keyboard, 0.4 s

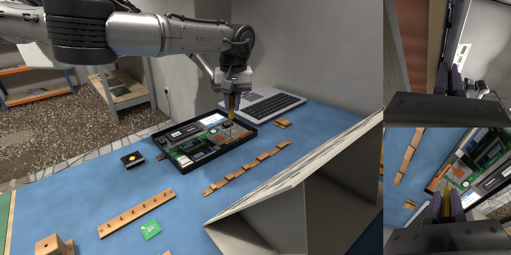R 99 267 529, 0 100 0, -99 0 12, 16. L 219 394 877, 55 0 -83, 0 -100 0, 5. Base. Camera 406, -4 54 84, 100 7 0

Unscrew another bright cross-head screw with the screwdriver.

R> d1 f7 q22 x16 L> x5
